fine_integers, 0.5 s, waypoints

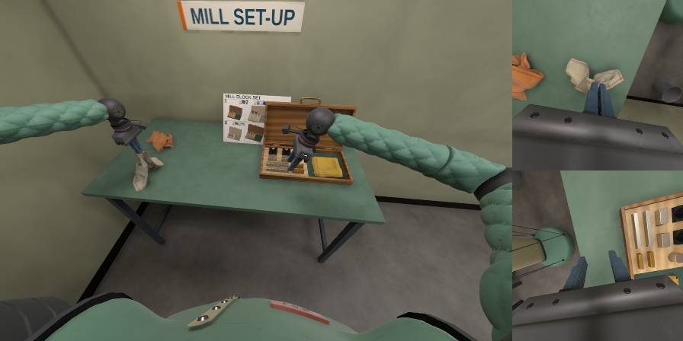R 642 -108 1089, 2 30 -95, 100 -3 1, 41. L 735 601 1047, 0 0 -100, -100 10 0, 2. Base. Head 3 47. Camera 143 8 1586, 67 3 -74, 5 -100 0
64213,-10836,108859,-20940,-20289,-3357,4076,73476,60062,104745,-21113,23254,-46,241,0,0,0,535,8211

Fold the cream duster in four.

65447,-7041,108169,-20004,-19197,-4973,4076,72935,57433,113462,-21126,23285,-6,0,-1,10,3,566,8183
